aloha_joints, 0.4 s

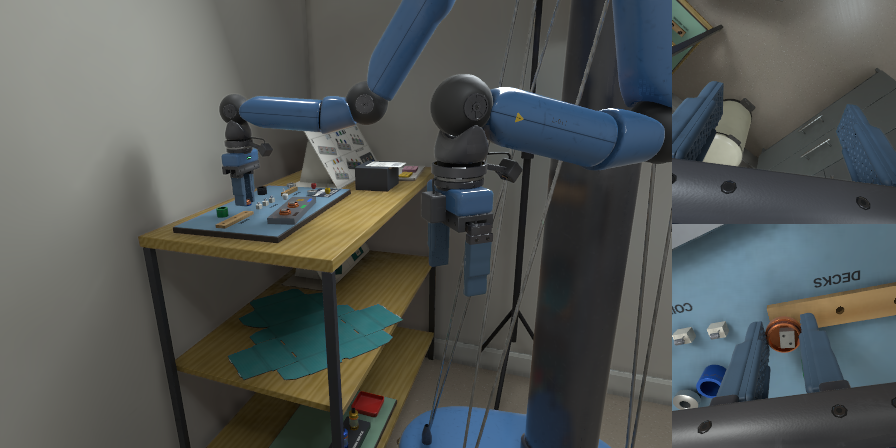R joints 23 25 71 0 -96 13, 547 -417 919, 0 -1 -100, 59 81 0, 28. L joints 0 -23 129 0 -106 0, 288 215 939, 0 0 -100, 0 100 0, 94. Torso joints 795. Base. Camera 578 749 1200, -21 -93 -30, -97 24 -5
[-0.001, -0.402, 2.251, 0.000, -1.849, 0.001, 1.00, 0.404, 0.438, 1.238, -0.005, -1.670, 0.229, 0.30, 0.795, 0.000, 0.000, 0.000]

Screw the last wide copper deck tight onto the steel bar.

[-0.001, -0.402, 2.250, 0.000, -1.849, 0.001, 1.00, 0.454, 0.349, 1.411, -0.004, -1.759, -0.367, 0.00, 0.795, 0.000, 0.000, 0.000]
